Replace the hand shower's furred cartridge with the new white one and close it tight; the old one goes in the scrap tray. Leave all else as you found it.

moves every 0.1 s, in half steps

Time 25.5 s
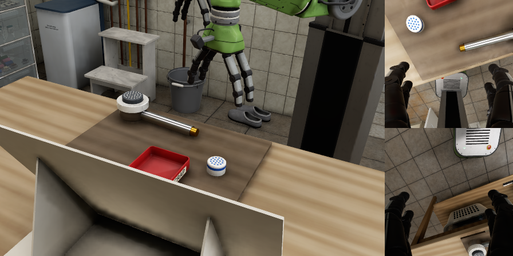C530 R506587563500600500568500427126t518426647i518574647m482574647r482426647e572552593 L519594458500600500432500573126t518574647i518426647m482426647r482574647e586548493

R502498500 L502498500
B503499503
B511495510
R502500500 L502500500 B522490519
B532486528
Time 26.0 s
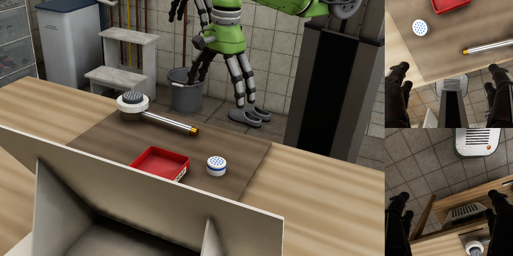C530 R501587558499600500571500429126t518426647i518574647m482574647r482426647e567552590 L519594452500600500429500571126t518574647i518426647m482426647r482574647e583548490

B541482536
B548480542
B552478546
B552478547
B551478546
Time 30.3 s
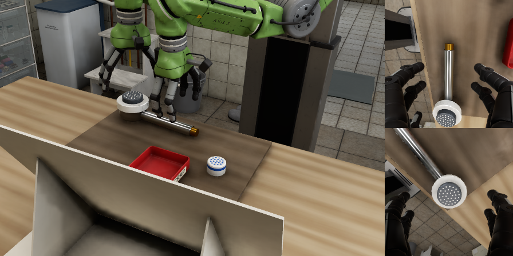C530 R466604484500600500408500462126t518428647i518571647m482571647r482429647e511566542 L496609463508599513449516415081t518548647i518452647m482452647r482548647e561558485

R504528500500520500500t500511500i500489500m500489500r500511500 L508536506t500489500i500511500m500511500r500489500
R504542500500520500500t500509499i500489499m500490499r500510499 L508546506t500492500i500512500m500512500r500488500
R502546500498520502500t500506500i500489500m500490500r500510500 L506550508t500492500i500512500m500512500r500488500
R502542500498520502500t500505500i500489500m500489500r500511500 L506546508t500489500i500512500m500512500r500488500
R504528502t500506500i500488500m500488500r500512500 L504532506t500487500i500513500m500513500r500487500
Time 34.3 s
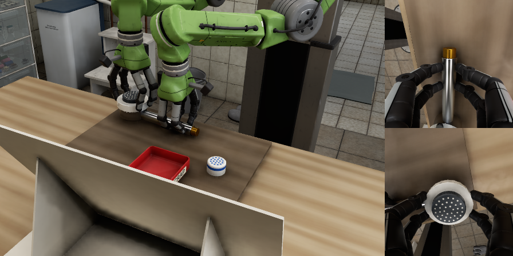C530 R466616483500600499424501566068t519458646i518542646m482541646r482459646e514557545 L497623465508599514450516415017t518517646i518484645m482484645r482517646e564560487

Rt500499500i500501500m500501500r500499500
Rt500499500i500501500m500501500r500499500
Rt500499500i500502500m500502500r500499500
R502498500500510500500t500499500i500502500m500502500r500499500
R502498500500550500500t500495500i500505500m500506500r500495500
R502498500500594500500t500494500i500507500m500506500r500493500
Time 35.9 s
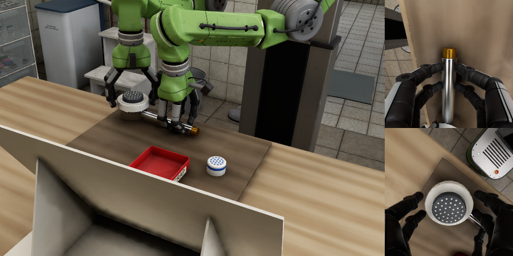C530 R466616484499600500600501509083t518451646i518550646m482549646r482450646e513564545 L497623465508599514450516415017t518517646i518484645m482484645r482517646e564560487

R504498500500622500500
R504498500500624500500
R502498500500624500500
R502500502498622500500
R502498502498622500500
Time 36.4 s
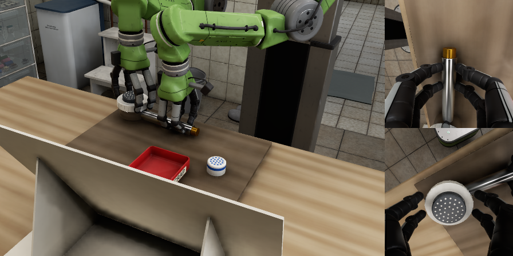C530 R466616483499600500553500415083t518451646i518550646m482549646r482450646e513567544 L497623465508599514450516415017t518517646i518484645m482484645r482517646e564560487

R502498502500622500500
R502498500500622500500
R504500500500616498500
R502498500498574500500
R502498502500528500500
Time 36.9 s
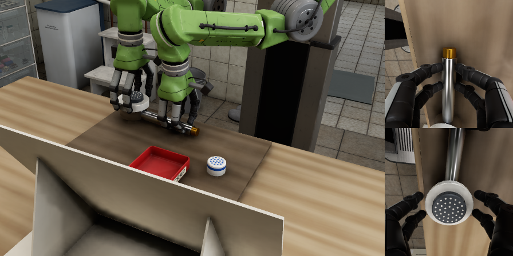C530 R466616483500600500459500409083t518451646i518550646m482549646r482450646e513569544 L497623465508599514450516415017t518517646i518484645m482484645r482517646e564560487

hold
hold
R502498500t500504500i500497500m500497500r500503500
R502498498t500509500i500491500m500491500r500509500
Rt500512500i500488500m500488500r500512500
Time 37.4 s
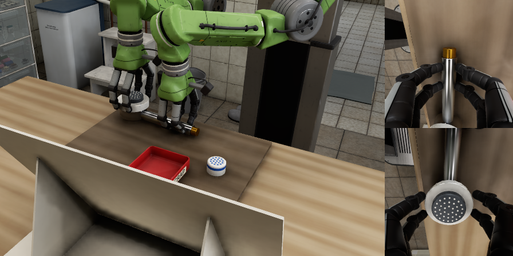C530 R466616483500600500458500409073t518456646i518545646m482544646r482455646e513569543 L497623465508599514450516415017t518517646i518484645m482484645r482517646e564560487

R502498500500490500500t500502500i500495500m500495500r500505500
R502498502500448500500t500510500i500484499m500484499r500516499
R502498502500404500500t500521497i500468494m500469494r500531494
R502498500500382502500t500528494i500460490m500461490r500540490
R502500500500376500500
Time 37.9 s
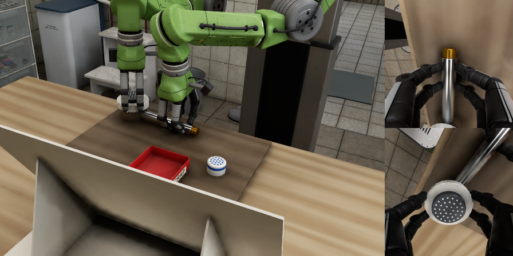C530 R466616483500600500524500403067t519459647i518542647m482541647r482459647e513568544 L497623465508599514450516415017t518517646i518484645m482484645r482517646e564560487

R502498502500376500500r500538490
R504498502500376500500t500525495i500462490m500463490r500536491
R504498502500376500500t500524495i500463491m500464491r500535491
R502498500500376500500t499523495i500464491m500465491r500534491
R502498502500374500500
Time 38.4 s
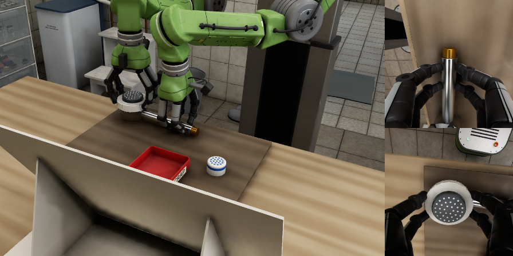C530 R466616483500600500598500479067t519459646i518542647m482541647r482459647e513566544 L497623465508599514450516415017t518517646i518484645m482484645r482517646e564560487

R502498502500376500500i500465491m500466491r500533492
R502498502500376500500t500522496i500465492m500466492
R502498502500376500500
R502498502500376500500
R502498502500376500500
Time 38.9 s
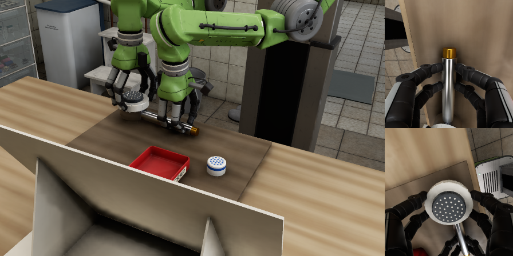C530 R466616483500600500570500571067t519459646i518542647m482541647r482459647e513563544 L497623465508599514450516415017t518517646i518484645m482484645r482517646e563560487

R502498502500374500500e500480500 Le498500500
R502498502500374502500
R502498502500376502500
R502500500500376500500
R502500500502376500500
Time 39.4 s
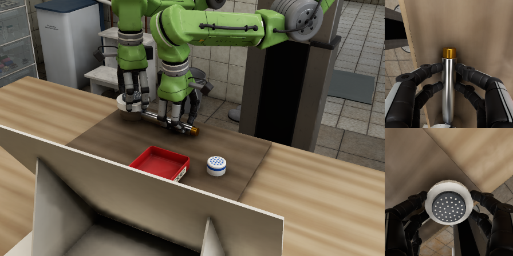C530 R466616483500600499455501590067t519459646i518542647m482541647r482459647e514559545 L497623465508599514450516415017t518517646i518484645m482484645r482517646e563560487

R502498500502376502500
R502498500500376502500
R502498500500384500500
R502500502500424500500t499522496i501466492m501467492r501532493
hold
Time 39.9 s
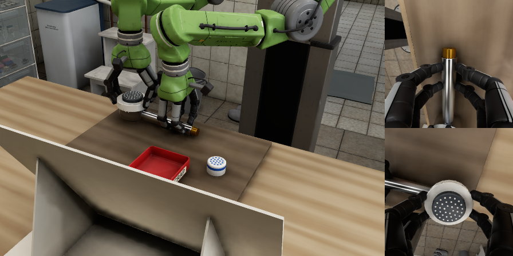C530 R466616483500600499402500521067t519459646i518542647m482541647r482459647e513556545 L497623465508599514450516415017t518517646i518484645m482484645r482517646e564560487

hold
Ri501466492m501467492r501532493
Rt499517497i501474495m501474495r501525495
Rt500506499i500491499m500491499r500509499
Rt500499500i500501500m500501500r500499500
Rt500499500i500501500m500501500r500499500
Rt500499500i500502500m500502500r500499500
Rt500498500i500502500m500502500r500499500
R502498502500510500500t500495500i500505500m500505500r500495500
R502498500500550500500t500493500i500507500m500506500r500493500
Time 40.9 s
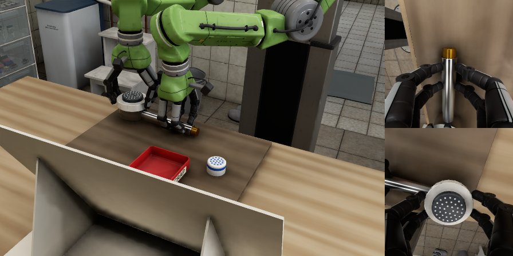C530 R466616483500600500403500524076t519454646i518546647m482545647r482455646e514556545 L497623465508599514450516415017t518517646i518484645m482484645r482517646e564560487

R502498500500594500500t500496500i500504500r500495500
R504498500500618500500m500502500r500498500
R502498500500624502500t499500500
R504498502500624500500
R502498502500624500500
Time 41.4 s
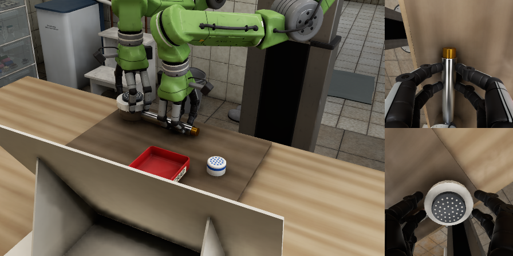C530 R466616483500600500467500594084t518450646i518550647m482549647r482450647e514559545 L497623465508599514450516415017t518517646i518484645m482484645r482517646e564560487

R502498502500624500500
R502498500500624500500
R504498500500624500500
R504498500500624500500
R504498500500624500500
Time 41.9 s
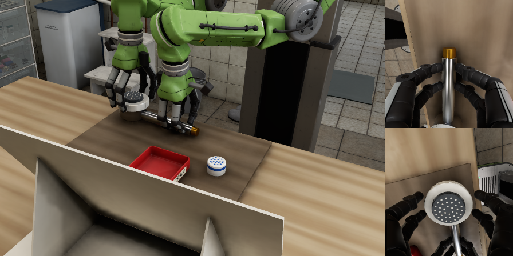C530 R466616483500600500570501571084t518450646i518550647m482549647r482450647e513562545 L497623465508599514450516415017t518517646i518484645m482484645r482517646e564560487

R502500502500624500500
R502500502500624500500
R502498502500624500500
R502498500500622500500
R504498500500622500500
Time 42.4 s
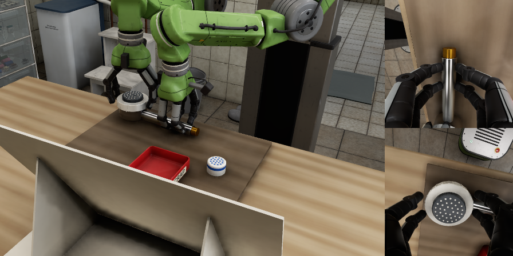C530 R466616483500600500595500468084t518450646i518550647m482549647r482450647e513565544 L497623465508599514450516415017t518517646i518484645m482484645r482517646e564560487

R502498500500624500500
R502498500500624500500
R502498502500624500500
R504498502498624500500
R504500502498624500500
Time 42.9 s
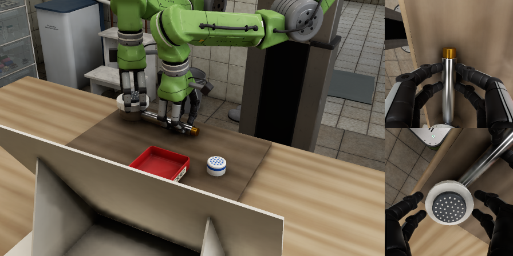C530 R466616483500600500513500401084t518450646i518550647m482549647r482450647e513568544 L497623465508599514450516415017t518517646i518484645m482484645r482517646e564560487

R502498500500616500500 L504498502
R502498500500574500500
R502498500500528500500
hold
R504498502500500500500
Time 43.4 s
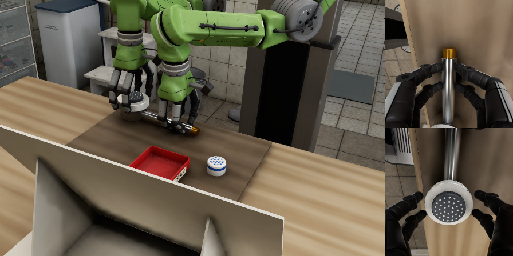C530 R466616483500600500459500409084t518450646i518550647m482549647r482450647e512569543 L498623465508599514450516415017t518516646i518483645m482484645r482517646e564561487

hold
Rt500503500i500497500m500497500r500503500
Rt500509500i500492500m500492500r500509500
R502498502500498500500t500512500i500488500m500488500r500512500
Ri500490500m500495500r500505500
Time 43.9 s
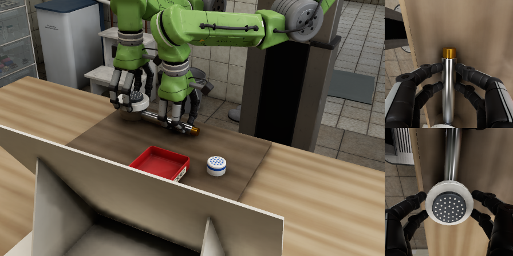C530 R466616483500600500459500409072t518457646i518544647m482544647r482457647e513569544 L498623465508599514450516415017t518516646i518483645m482484645r482517646e564561487

R502498500500490500500t500495500i500499500m500499500r500501500
R502498500500450500500t500506499i500484498m500483498r500516498
R502498502500404500500t500518497i500468493m500467493r500532493
R502498502500382502500t500528495i500458488m500458488r500543488
R502498502500376502500
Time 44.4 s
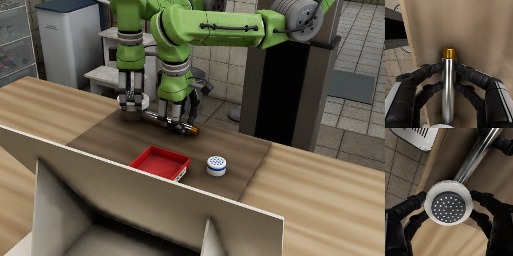C530 R466616483500600500504500400068t518457646i518541646m482541646r482458646e513568544 L497623465508599514450516415017t518517646i518484645m482484645r482517646e564561487

R502498500500376500500m500460489
R502498500500376500500t500525495i500460489
R502498500500376500500t500524496i500461490m500461490r500540489
R502498502500374500500i500462490m500462490r500539489
R502498502500374500500
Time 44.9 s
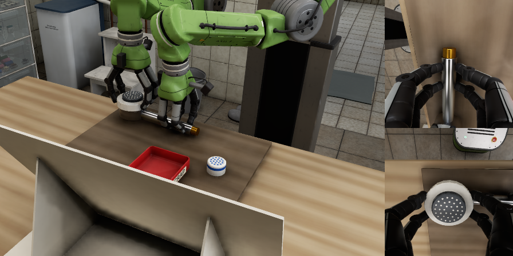C530 R466616483500600500596500470067t519458646i518541646m482541646r482459646e513566544 L497623465508599514450516415017t518516646i518483645m482484645r482517646e564560487

R502498502500376500500e502482502 Le498500500
R502496502500376500500t499522496i500463490m500463490
R502496502500376500500
R502498502500376500500
R502498502500376500500
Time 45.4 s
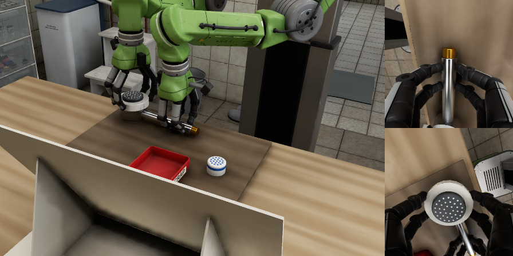C530 R466616483499600500576500565067t519458646i518541646m482541646r482459646e513562545 L497623465508599514450516415017t518517646i518484645m482484645r482517646e564560487

R502498502500378498500
R502498500500376498500
R502498500500376500500
R502498502500374500500
R502498502500374500500
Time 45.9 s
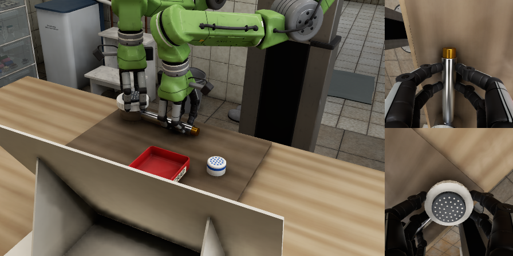C530 R466616483500600499464501593067t519458646i518541646m482541646r482459646e514559545 L498623465508599514450516415017t518517646i518484645m482484645r482517646e564560487

R502498502502376500500
R502496500502376502500
R502498500500384502500
R502498502500426500500
hold
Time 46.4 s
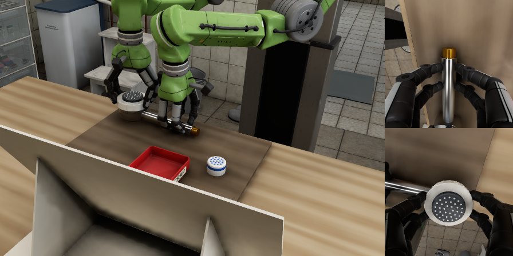C530 R466616483500600499403500525067t519458646i518541646m482541646r482459646e514556545 L498623465508599514450516415017t518516646i518483645m482484645r482517646e564561487

R502498502502496502500
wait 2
Rt500517497i501471494m501471494r501530493
Rt500506499i500490499m500490499r500510499
Rt500499500i500501500m500501500r500499500
Rt500499500r500499500
Rt500499500i500502500m500502500r500499500
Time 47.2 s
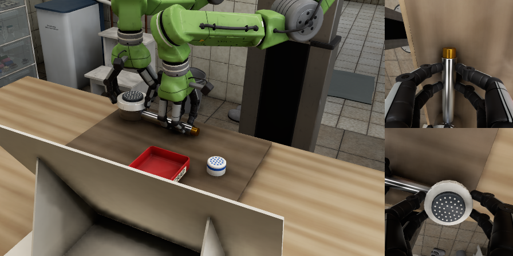C530 R466616483500600500402500520072t519455646i518543646m482543646r482456646e513555545 L498623465508599514450516415017t518516646i518484645m482484645r482517646e564561487

R504498500500508500500t500499500i500502500m500502500r500499500
R504498500500546500500t500495500i500506500m500506500r500495500
R502498500500588500500t500494500i500507500m500507500r500494500
R502498502500608500500t499496500i500505500m500505500r500496500
R502498502500612502500i500502500m500502500
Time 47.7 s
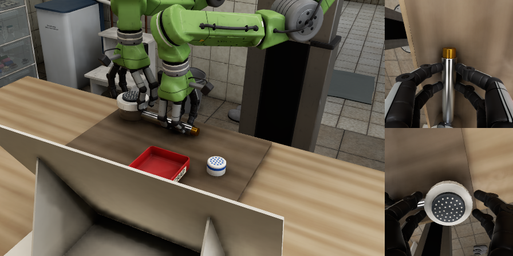C530 R466616483500600500425500566084t519450646i518550646m482550646r482451646e513557545 L498623465508599514450516415017t518516646i518484645m482484645r482517646e564561487

R504500502500614500500
R504498500500614500500
R502498500500614500500
R502498500500612500500 Lt500478489r500465480
R502498500500612500500
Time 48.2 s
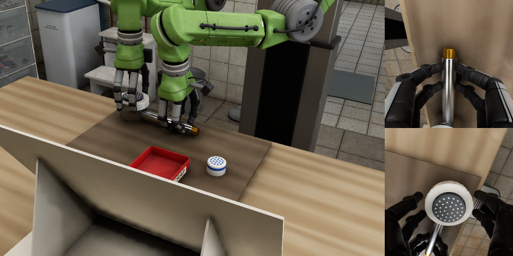C530 R466616483500600500526500596084t518450646i518550646m482550646r482451646e513560544 L498623465508599514450516415017t518517646i518484645m482484645r482517646e564561487

R504498502500614500500
R504498500500614500500
R504500502500612500500
R502498500500612500500
R502498502500612500500
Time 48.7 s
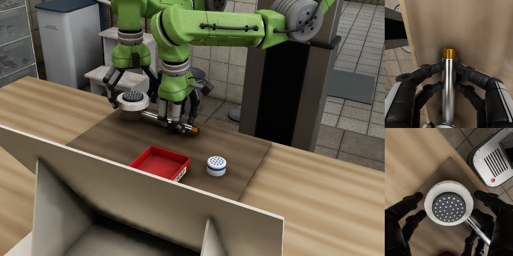C530 R466616483500600499596500528084t518450646i518550646m482550646r482451646e513564544 L498623465508599514450516415017t518517646i518484645m482484645r482517646e564561487

R502498500500614500500
R504500500500614500500
R504500500500612500500
R502498502500612500500
R502498502500612500500
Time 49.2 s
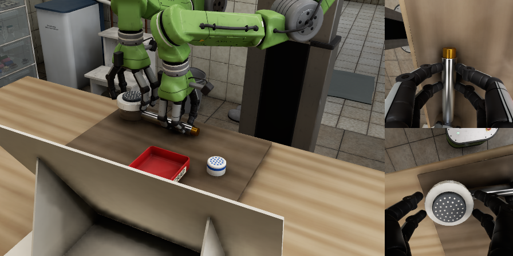C530 R466616483500600500574500433084t518450646i518550646m482550646r482451646e513566544 L498623465508599514450516415017t518517646i518484645m482484645r482517646e564561487

R502498500500614500500
R502498500500614500500
R502498500500606500500
R504498502500566500500
R504498502500526500500
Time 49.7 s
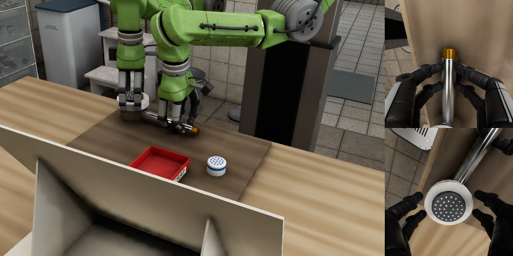C530 R466616483499600500504500400084t518450646i518550646m482550646r482451646e513568544 L498623465508599514450516415017t518517646i518484645m482484645r482517646e564561487

R504498502
hold
Rt500504500i500497500m500497500r500503500
Rt500510500i500491500m500491500r500509500
R502498500498498500500t500512500i500488500m500487500r500512500
Rt500505500m500491500
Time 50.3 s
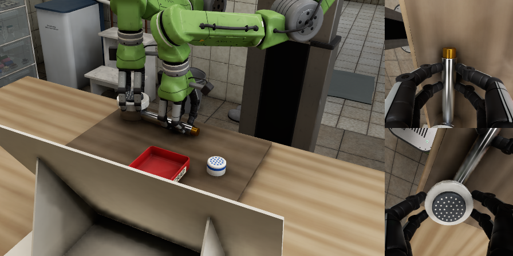C530 R466616483500600500503500400071t518457646i518544646m482544646r482457646e513568544 L498623465508599514450516415017t518517646i518484645m482484645r482517646e564561487

R502498500500490500500t500514499i500478497m500479497r500522497
R502498500500450500500t500525496i500463492m500464492r500536492
R502498500500406500500t500528494i500460489m500461490r500540489
R502498502500380500500i500461490
R502498502500376502500t500526494i500462490m500463490r500538489
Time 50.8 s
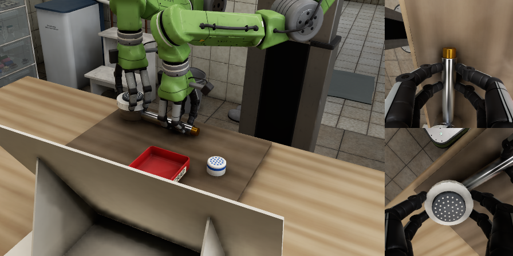C530 R466616483500600500556500417067t519459646i518542646m482541646r482459646e513567544 L498623465508599514450516415017t518517646i518484645m482484645r482517646e564561487

R502498502500376502500t500525495i500463490m500464491r500537490
R502498502500376500500t499524495i500464491m500465491r500535491
R502498502500376500500t499523496i500465492m500466492r500534492
R502498502500376500500m500467492
R502498502500376500500t500522496i500466492r500533492e500482500 Le498500500
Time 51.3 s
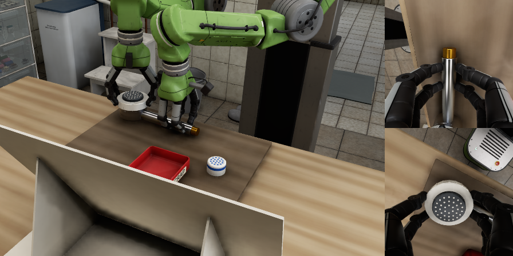C530 R466616483500600500600500503067t519459646i518542646m482541646r482459646e513564544 L497623465508599514450516415017t518517646i518484645m482484645r482517646e564561487

R502498500500376500500
R502498502500376500500m500467493
R502498502500376500500
R500498502500374500500
R500498502500376500500
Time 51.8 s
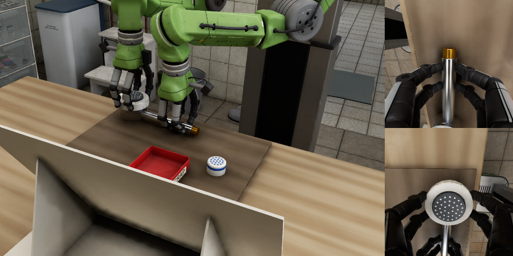C530 R466616483500600500530500595067t519459646i518542646m482541646r482459646e513560544 L498623465508599514450516415017t518517646i518484645m482484645r482517646e564561487

R500498502500376500500
R500498500500376500500
R500498500500376500500
R502498502500376502500
R502498502500376502500
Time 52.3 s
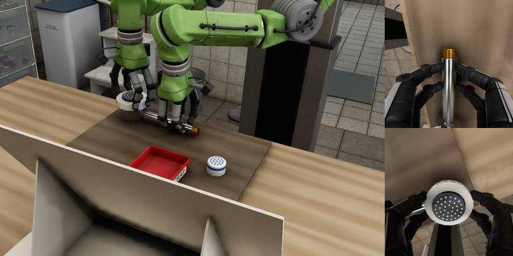C530 R466615483500600500427500569067t519459646i518542646m482541646r482459646e513557545 L498623465508599514451516415017t518517646i518484645m482484645r482517646e564561487

R502498500500384500500
R502494500500426500500
R502490502500470500500
R502490502
hold
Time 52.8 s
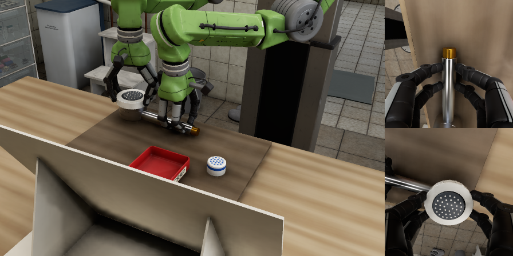C530 R466614483500600500402500519067t519459646i518542646m482541646r482459646e513555545 L498623465508599514451516415017t518517646i518484645m482484645r482517646e564561487

Rt499522496i501466492m501468492r501533492
Ri501466492m501468492r501533492
R504496500i501466492m501468493r501533492 Lt500483493i500527487m500526487r500472486
R504484500i501466492m501467493r501533492 Lt500494498i500510497m500510497r500490497
R500470502500502500500i501466492m501467492r501533492 Lt500501500i500499500m500499500r500501500
R488454507500508500500i501466492m501467492r501533492 Lt500501500i500499500m500499500r500501500
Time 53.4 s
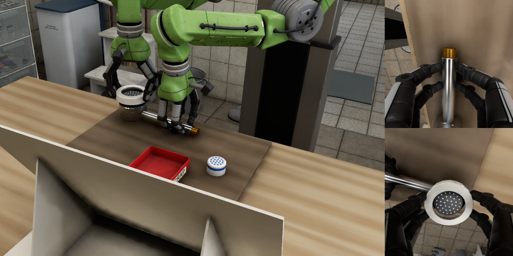C530 R466610484500600500402500521067t519459646i518542646m482541646r482459646e513554545 L498623465508599514450516415021t518519646i518482646m482482646r482519646e564561487

R471450513500518500500i502466492m502467492r502533492 Lt500501500i500498500m500498500r500501500
R441468525500536500500i502466492m502467492r502533492 L502498500t500502500i500498500m500498500r500501500
R416494536500550500500i502466492m502467493r502533492 L502494500t500506500i500494500m500494500r500505500
R402508540500556500500i502466492m502467493r502533492 L500476498t500512500i500488500m500488500r500512500
R400512541500556500500i502466492m502467492r502533492 L498456496t500516500i500484500m500483500r500516500
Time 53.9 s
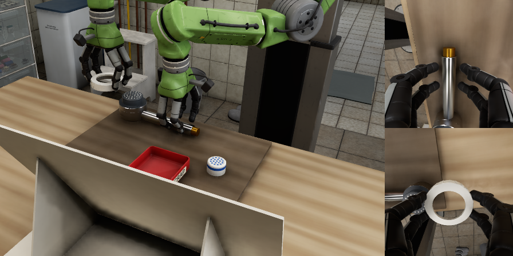C530 R446606491501600499417501555067t519459646i518542646m482541646r482459646e506552541 L497620465508599513450515415039t518528646i518473646m482474646r482527647e564561487

R402514542502556502500i502466492m502467492r502533492 L494436494t500518500i500481500m500481500r500519500
R410518540502554502500i502466492m502467492r502533492 L488426499498500500500t500518500i500481500m500481500r500519500
R433540531500542502500i502466492m502467493r502533492 L467434514496500502500i500486500m500486500r500514500
R459564520500526502500i502466492m502467493r502533492 L445452534494500504500
R482576511500512502500i502466492m502467492r502533492 L428474551490500504500
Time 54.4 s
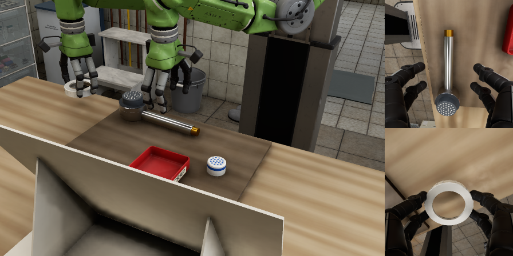C530 R428617499501600500442501582067t519459646i518542646m482541646r482459646e494554538 L488605468505599510450511414080t518548646i518452646m482452646r482548647e558556487

R496568502i502466492m502467492r502533492 L421490560488500507500
R504552500i502466492m502467492r502533492 L419500562490500506500
R504532500i502466492m502467493r502533492 L423500560490500508500
R504514500i502466492m502467493r502533492 L438500549492500508500
Ri502466492m502467492r502533492 L458500536494500506500
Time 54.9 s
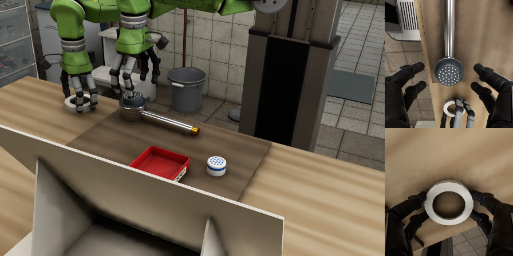C530 R427627499500600500443500582067t519459646i518542646m482541646r482459646e494557538 L468605482501600501450502414081t518548646i518452646m482451646r482548647e545547494

Ri502466492m502467492r502533492 L479498519496500504500
Ri502466492m502467492r502533492 L492498506
Ri502466492m502467492r502533492
Ri502466492m502467492r502533492
R504502500t499517497i502474495m502475495r502525495 L504500500t500496500i500503500m500503500r500497500
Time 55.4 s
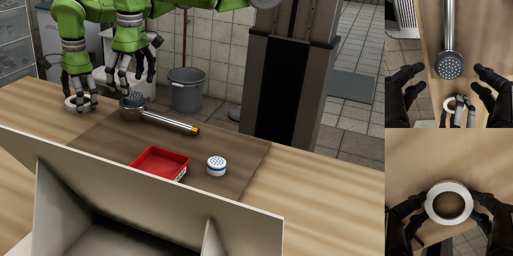C530 R428627499500600500442500582067t519459646i518542646m482541646r482459646e494557538 L466605483500600500450500414081t518548646i518452646m482452646r482548647e543545495

Rt500506499i501491499m501491499r501509499 L504514500t500490500i500509500m500509500r500492500
Rt500499500i500501500m500501500r500499500 L504528500t500487500i500513500m500513500r500488500
Rt500499500i500501500m500501500r500499500 L502534498t500490500i500512500m500513500r500488500
Rt500498500i500501500m500501500r500499500 L502532498t500489500i500512500m500512500r500488500
R504500500t500498500i500501500m500501500r500498500 L502526500t500489500i500512500m500512500r500488500
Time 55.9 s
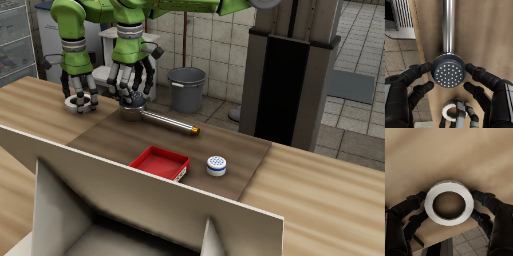C530 R428627499500600500442500582073t519456646i518545646m482544646r482457646e494557538 L466613483500600500450500414049t518532646i518467646m482468646r482533647e543545495

R504494500t500495500i500505500m500505500r500494500 L504518502t500488500i500512500m500512500r500488500
R504472502i500505500m500506500 Lt500498500i500503500m500503500r500496500
R502446502i500504500m500504500r500496500 L504498502t500495498i500508498m500508498r500492498
R506424500i500501500m500501500r500499500 L504484502t500489496i500516495m500516495r500485495
R512414495 L508466498r500484495
